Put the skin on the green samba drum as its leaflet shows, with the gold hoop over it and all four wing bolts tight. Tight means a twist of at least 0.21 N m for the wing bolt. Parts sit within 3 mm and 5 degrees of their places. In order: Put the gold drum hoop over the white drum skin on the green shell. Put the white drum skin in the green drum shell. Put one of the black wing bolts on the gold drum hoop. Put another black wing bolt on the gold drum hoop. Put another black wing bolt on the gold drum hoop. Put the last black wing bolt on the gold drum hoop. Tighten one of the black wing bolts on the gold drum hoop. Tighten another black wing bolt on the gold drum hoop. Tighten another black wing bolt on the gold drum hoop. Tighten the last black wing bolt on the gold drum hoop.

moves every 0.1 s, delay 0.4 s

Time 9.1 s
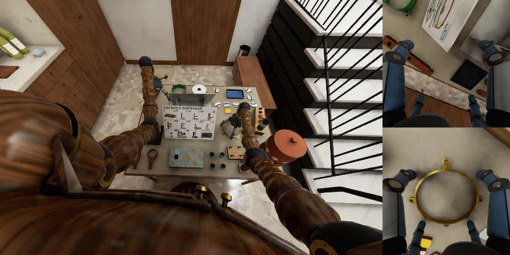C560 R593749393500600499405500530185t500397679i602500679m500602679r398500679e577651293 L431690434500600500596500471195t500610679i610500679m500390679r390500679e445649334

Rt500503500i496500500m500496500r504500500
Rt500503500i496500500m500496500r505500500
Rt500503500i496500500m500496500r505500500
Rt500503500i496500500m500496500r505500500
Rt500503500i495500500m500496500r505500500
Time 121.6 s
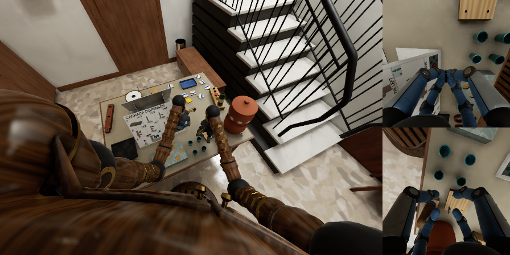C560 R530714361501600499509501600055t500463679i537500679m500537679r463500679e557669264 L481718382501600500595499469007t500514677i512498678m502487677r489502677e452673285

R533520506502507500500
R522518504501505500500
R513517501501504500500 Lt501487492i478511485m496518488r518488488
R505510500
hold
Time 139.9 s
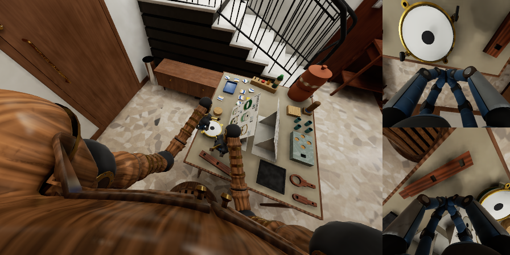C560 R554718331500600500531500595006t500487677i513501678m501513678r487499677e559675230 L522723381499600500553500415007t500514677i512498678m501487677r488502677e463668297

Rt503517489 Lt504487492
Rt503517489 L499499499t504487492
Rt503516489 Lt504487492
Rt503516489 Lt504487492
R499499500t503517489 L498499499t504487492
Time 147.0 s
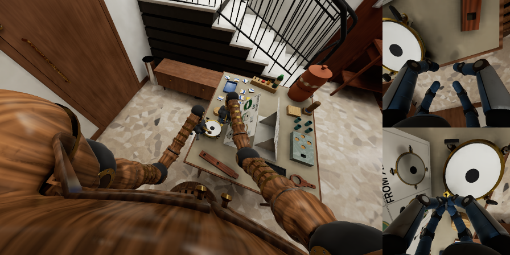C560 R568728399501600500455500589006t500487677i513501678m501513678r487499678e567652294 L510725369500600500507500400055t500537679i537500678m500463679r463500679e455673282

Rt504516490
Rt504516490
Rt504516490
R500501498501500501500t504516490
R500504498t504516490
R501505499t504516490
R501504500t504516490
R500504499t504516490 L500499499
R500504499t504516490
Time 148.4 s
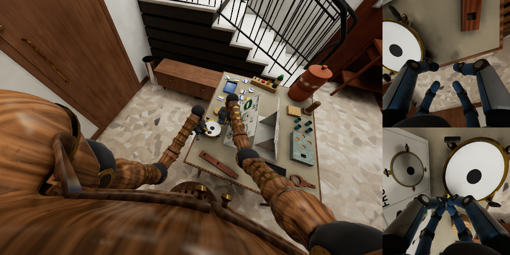C560 R568732399500600500455499589006t500487677i513501678m501513678r487499678e567652294 L510725369500600500507500400055t500537679i537500678m500463679r463500679e455673282

R500504499t504516490
Rt504516490
R500501499t504516490i480487486
Rt504516490
R500502499500504500500t504516490
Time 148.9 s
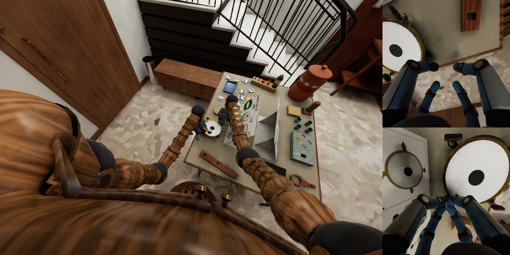C560 R568735399500600501455499589006t500487677i513501678m501513678r487499678e567652294 L510725369500600500507500400055t500537679i537500678m500463679r463500679e455673282

R500502499500521500500t504516490
R500499499500499500500t504516490i480487487
Rt504516490
Rt504516490m488479486
Rt504516490
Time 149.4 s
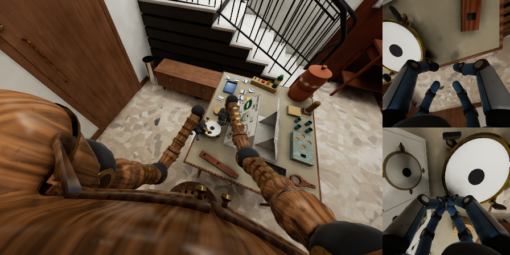C560 R569735399500600500461499592006t500487677i513501677m501513678r487499677e567652295 L510725369500600500507500400055t500537679i537500678m500463679r463500679e455673282

Rt504516490
Rt504516490
R500499499500502500500t504516490
R500499499500519500500t504516490
R500499499500537500500t504516490
R500499499501530500500t504516490
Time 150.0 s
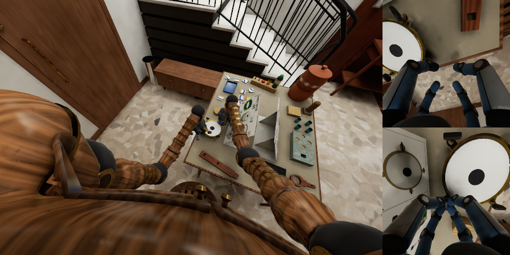C560 R569735399499600500456500590006t500487677i513501678m501513678r487499678e567652295 L510725369500600500507500400055t500537679i537500678m500463679r463500679e455673282

R500499499501512500500t504516490
Rt504516490
Rt504516490
Rt504516490
Rt504516490
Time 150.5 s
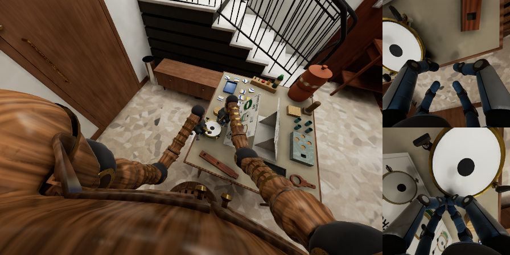C560 R569735399499600501494499600006t500487677i513501678m501513678r487499677e566652294 L510725369500600500507500400055t500537679i537500678m500463679r463500679e455673282

Rt504516490
Rt504516490
Rt504516490
Rt504516490
Rt504516490
Rt504516490
Rt502510494i487492492m493487492r512507493 L503499502t500496500i496500500m500505500r505500500
R500499499499499499500t500502499i498499499m499498499r502501499 L512499510
Rt500499500i501500500m500501500r499500500 L520499517t500499500i499500500m500501499r501500499
R500499499500498500500t500498500i501499500m499501500r498500500 L524500520t500497499i495500499m500506498r506500498
R500499498500498500500t500498500i501499500m499502500r498501500 L523500519t500499500i499500500m500501500r501500500
Rt500498500i502499500m499502500r497501500 L517501515t500499500i499500500m500501500r502500500
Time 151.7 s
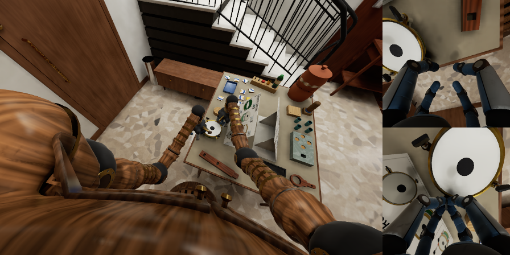C560 R569735399499600501494499600007t500487677i513502678m501513678r487499678e566652294 L511725369500600500507500400053t500536679i537500679m500464679r463500679e455673283

R500499498500491500500t500492500i508498500m499509500r491502500 L511502509m500498501r498500501
R500499498500471500500t500489501i514497500m499513500r486502501 L505500503
R500499499500456500500i515497500m499510501r490501501 L501499500
R500499499500451500500i512497500
R500499499500451500500t500498500i503499501
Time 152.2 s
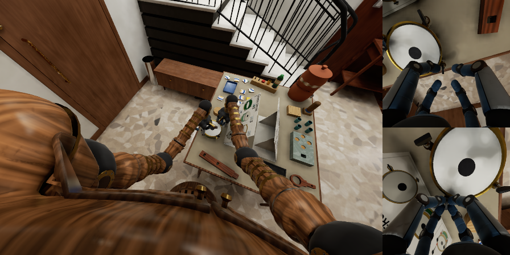C560 R568735399500600500491500600013t500484678i516503678m501516678r484498678e565652295 L522726379499600500507500400044t500532678i533500678m500468678r468500678e461669295

R500499499500451500500i498501501
R500499499500450500500i496501501
R500499499500450501500
R500498499500459501500
R500498499500478500500
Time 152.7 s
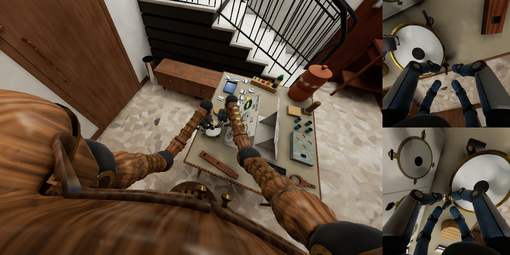C560 R568735399501600500424501565035t500473679i532499678m500527679r473500679e569651295 L523726381500600500507500400045t500532678i533500678m500467679r467500679e462668296

hold
hold
R499499499501503501500t500501500i498500500m500498500r501500500 L499507498i500500501m500502500r502500500
R498499500501505501500t500505500i494500500m500495500r504500500 L499514498499499500500t500496501i496500501m500505500r505500500
R499499499500504500500m500494500 L499517498499500500500r505500500
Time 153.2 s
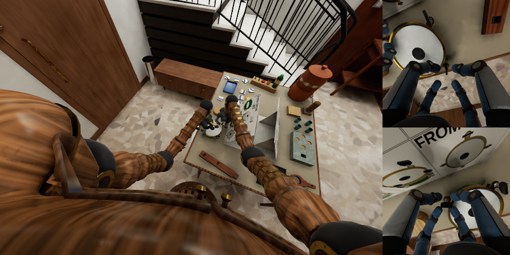C560 R569735399500600500400500494036t500472679i528500679m500527679r473500679e573651295 L523726381500600500507500400045t500532678i533500678m500467679r467500679e462668296

R499498499500502500500t500505500i494500499m500494499r505500500 L500515499t500495500i494500500m500505500r505500500
R500499499500502500500t500505500i494500499m500494499r505500500 L500511498501501500500t500494500i494500500m500505500r505500500
R500499499500502500500t500505500i495500500m500495500r505500500 L500505498501502500500t500494500i494500500m500505500r506500500
Rt500505500i495500500m500496500r505500500 Lt500495500i494500500m500505500r506500500
R499499499500501500500t500505500i495500500m500495500r505500500 L499499499500502500500t500494500i494500500m500505500r506500500
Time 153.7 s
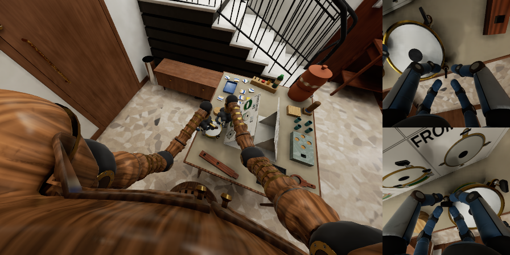C560 R568735399500600500400500498028t500476679i524500679m500524679r475500679e573651295 L523732380500600499507499400039t500529679i530500679m500471679r471500679e462668296

R500499499500502500500t500505500i499500500m500495500r505500500 Lt500494500i494500500m500506500r506500500
R500499499500505500500t500500499m500495500r505500500 L500499500500505500500t500494500i493500500m500506500r506500500
R500499499500521500500t500503498i494500497m500496497r504500497 L500500499500522500500t500494499i493500499m500506499r506500499
R500500499500539500500t500507496i487501494m500491494r510499494 L500500499500539500500t500494499i498500498m500506499r507500499
R499500498500547500500t500510495i483502491m501488492r513499491 L500500499500547500500t500495500m500506500r501499499
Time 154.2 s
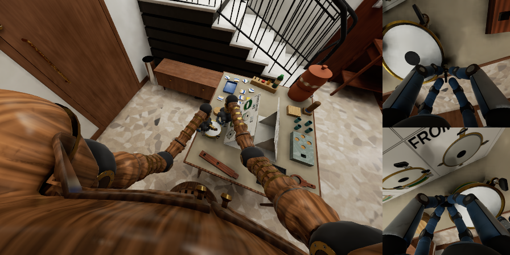C560 R568735399500600500400500501014t500483679i517500679m500516679r482500679e572651295 L523735380500600500504500400024t500521679i522500680m500478679r479500679e462669296

R499499499500548500500t500510494i483502490m501487492r515498491 L499500499500549500500t500498498i494502497m500503498r505499497
R500498499500547500500t500511494i483503490m502485491r517497490 L500500499500549500500t500495496i486502494m500508494r512498493
R499498499500547500500 L500499499500548500500t500490493i480503490m500514490r518498490
R500498499500548500500t500510495i484504491r516496491 L500498499500548500500t500489493i480503489m499516490r519498489
R500498499500548500500 L500498499500549500500i482503490m499515491r517497490
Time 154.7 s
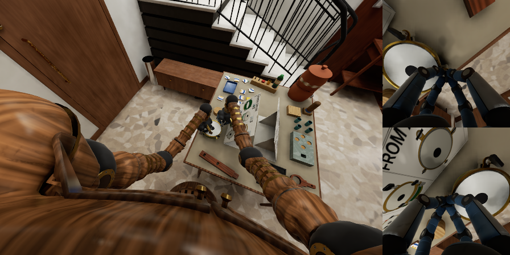C560 R568735399499600500413499550007t500486678i514498678m499513678r485501678e570652294 L523735380500600500455500411008t500513680i518498679m500485680r484501680e461669296

R499498499500547500500 L500498499500549500500i483504491
R500498499500547500500 L500498499500548500500
R500498498500548500500i485505490m503485491r516494490 L500498499500548500500i483505490
R500498498500548500500 L500498499500549500500
R499498499500548500500 L500498499500549500500
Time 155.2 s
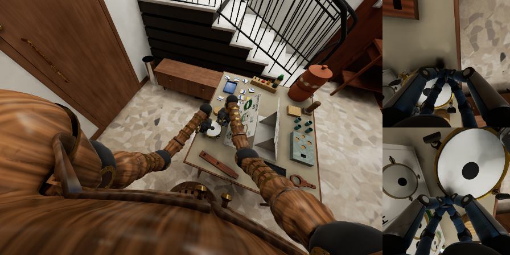C560 R568735399499600500487500599006t500487678i513498678m499512677r485502678e566652294 L523735380500600500401500484006t500512678i514497678m501487677r487502678e459668298

R500498499500548500500 L499498499500548500500
R500498499500547500500i485506491m504485491r516493490 L499499499500548500500i483506491m498515492r516495491
R500498499500547500500 L500499499500549499500
R500498499500548500500 L500498499500549499500
R500499499500548500500 L500498499500548500500e492496511
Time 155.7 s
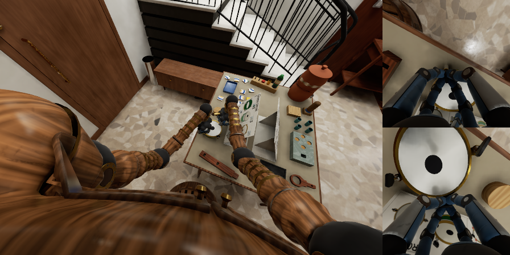C560 R568735399499600500571500570006t500487678i513498678m499512677r486502678e561652294 L523735380500600500428500570006t500512678i514497679m501487677r487502678e456668300

R500498499500543500500 L500498499500543500500
R500498499500525500500i485507491m504486491r516492490 L499498499500526500500t500489494i484507490m498514491r516494490
hold
Rt500508495i488508493m505488493r513492492
Rt500506496i490508495m505491495r511492494
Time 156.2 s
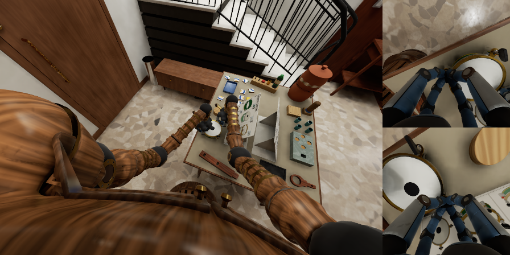C560 R568735399499600500599501486006t500487678i513498678m499512677r486501678e557652295 L523735380500600499514501599006t500512678i514498679m500487678r487502678e453667303

R500498499500500499500t500505497i493504496m504493496r508496495 Lt500492495i488504493m498510494r511496493
R500498499500499499500t500502499i498502499m501498499r503499499 L500499499501499499500t500498498i496502498m499503498r503499498
R500498499500499499500t500501500i500500499m500501500r499500500 Lt500501500i501500500m500499500r499500500
R500498499500499499500t500499500i501500500 L499498498500499500500t500501500i501500500m500499500r499500500
R500498498500498500500t500498499i502500499m501501499r498499499 L499498498500498500500t500502500i502500500m500498500r498499500
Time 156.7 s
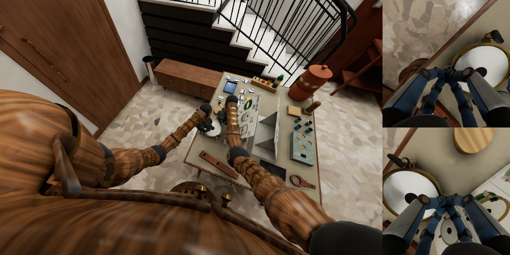C560 R568735399499600500594501465006t500487678i514498678m499512677r485501678e556651295 L523735380500600499536501593006t500512678i514498679m501487678r487502678e452667304

R500499498500498500500t500498499i503500499m501502499r498499499 Lt500502500i502501500m500498500r498499500
R500499499500494500500t500493500i507501500m501507500r494499500 L500499499500494500500t500506500i506501500m499493500r494499500
R500499499500476500500t500487500i512502501m502514501r489499501 L500499499500475500500t500513500i511502500m499488501r487498500
R500499499500458500500t500489501m501511502r491500501 L500499499500458500500t500510500r489498500
R501499498500452500500t500495501i506501501m501507501r495500501 L501499499500452500500
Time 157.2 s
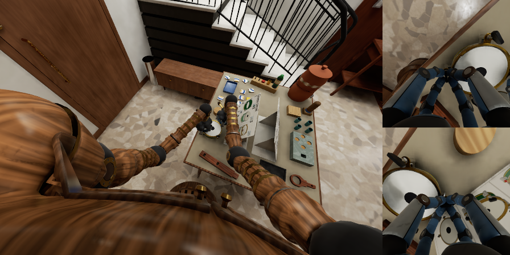C560 R568735399501600500594500467011t500484678i515498678m498514678r483501678e556651295 L523735380501600500534500594011t500515679i516497679m501485678r484503679e452667303

R500499498500452500500 L500499499500452500500
R500500498500452500500 L500499499500453500500r500499500
R500500499499453500500 L500499499500453500500
R501499499499453500500 L500500499500452500500
R500498499500452501500 L500500499500452500500
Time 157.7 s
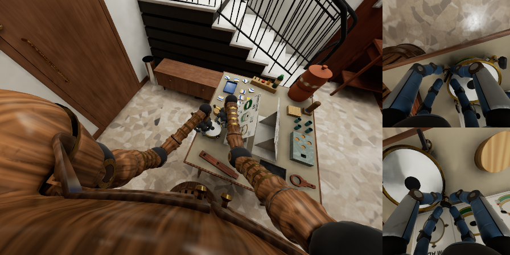C560 R568735399501600500598499520036t500472679i527499678m500527679r473500679e558652295 L523735380501600500480500598034t500527678i527499679m500474679r473501678e454668301

R500499499500453501500 L500499499500453500500
R500499499499453500500 L500499499500453500500
R500499499500452500500 L500499499500453500500
R500499499500453500500 L500499499500452499500
R500499498500453500500 L500499499500452499500
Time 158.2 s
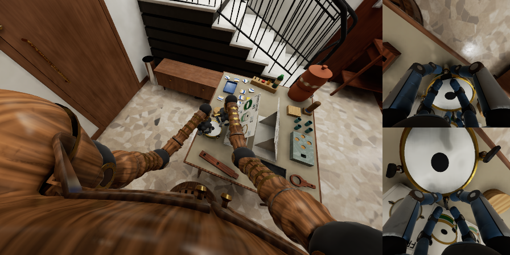C560 R568735399501600500543499590036t500472679i527500678m500527678r473500679e563652294 L523735380500600500410500543035t500528679i527500679m500473679r472500678e457668299

R500498499500452500500 L500499499500453500500
R500499499499452500500 L500499499500453500500
R500499499499453500500 L500499499500453500500
R500499499500453500500 L499500499500453499500
R500498499500465500500 L499500499500465499500
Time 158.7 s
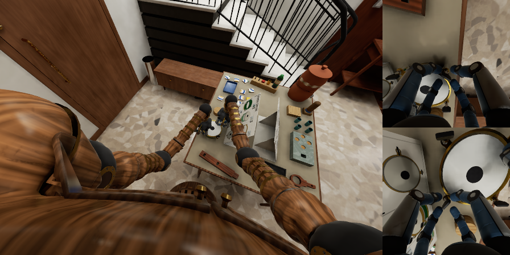C560 R568735399501600500455500589036t500472679i527500678m500528678r473500679e567652294 L523735380501600500411501455035t500528679i527500679m500473679r472500678e459669297

R500498499500485500500 L500499499500485500500
R499499499 L500498499500497500500
hold
hold
hold
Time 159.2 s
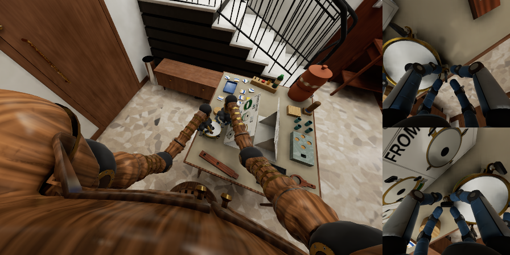C560 R568735399501600500403501525036t500472679i527500678m500528678r473500679e571651295 L523735380501600501474501403035t500528679i527500679m500473679r472500678e461669295

hold
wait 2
R500499499500502501500t500504500i498500501m500498501r504500500 L499499500500501500500t500497501i496500500m500504500r502500501
R500498499500505501500t500506500i496500501m500496501r505500500 L499499500500502501500t500496501i494500500m500505500r504500501
R500498499500505501500t500506500i495500500m500495500r505500500 L500499499500502501500t500495500m500505500r505500500
R500499498500505500500t500506500i494500500m500494500r506500500 L500499499500502500500t500494500i494500500m500506500r506500500
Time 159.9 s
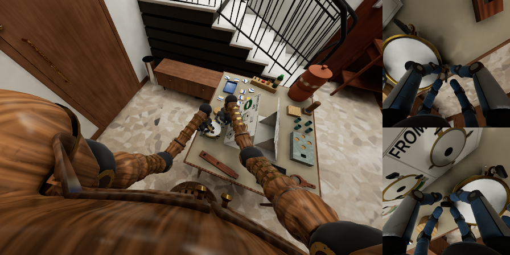C560 R568735399501600500403501523036t500472679i527500678m500528678r473500679e571651295 L523735380501600500477501403035t500528679i527500679m500473679r472500678e461669295

Rt500506500i494500500m500494500r506500500 L500499499500502500500t500494500i494500500m500506500r506500500
R500499499501505500500t500506500i494500500m500494500r506500500 L500499499500505500500t500494500i494500500m500506500r506500500
R500499499501521500500t500506499i493500499m500494499r506500499 L500500499500521500500t500494499i493500499m500506499r506500499
R500499499500538500500t500506499i493500499m500493499r506500499 L499500499500539500500t500494499i493500499m500506499r506500499
R500500499499546500500t500504500i499501499m500494500r501499499 L499500499500546500500t500494500i499501499m500506500r501500499
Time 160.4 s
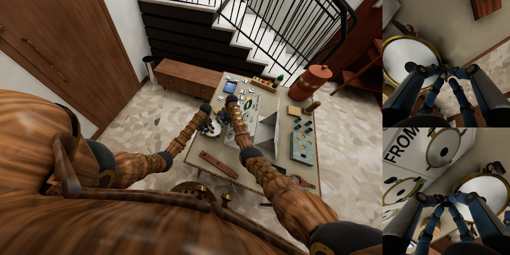C560 R568735399500600500405500531022t500480679i522500679m500522679r479500679e571651295 L523735380500600500473500404022t500521679i521500680m500479679r478500679e461669296

R499500499500547500500t500500499m500495500 L499500499500547500500t500499499i495502497m500503498r504500498
R499500499500547500500t500503497i493502496m500496497r507498496 L500500499500548500500t500495496i488502493m500509494r511499494
R500499499500547500500t500508495i485502493m500490493r514498493 L500499499500548501500t500491493i481503489m499515490r518498490
R500499499500546500500t500513493i480502489m501485489r520498489 L500499499500547500500t500489493i480503488m499516489r518498489
R500498499500546500500t500513493m501484490 L499498499500547500500i481503489m499516490r516497491
